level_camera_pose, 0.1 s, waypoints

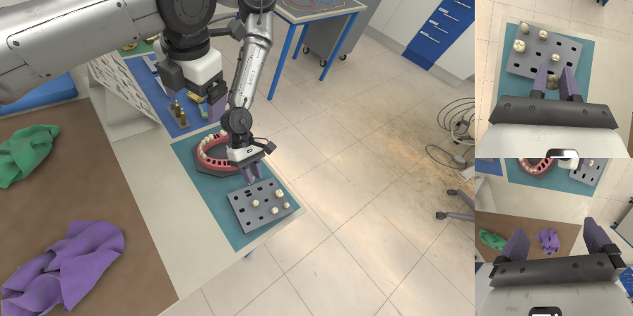R -43 276 318, 9 99 7, 80 -3 -60, 94. L 121 553 322, 39 71 -59, -83 -1 -56, 24. Base. Camera 676, 11 82 57, 99 -13 0
R489569330509599507580497440094 L530638331539571441417499444024 B500500500

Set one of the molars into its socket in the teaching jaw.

L526634340553572455435500424000 B500499500
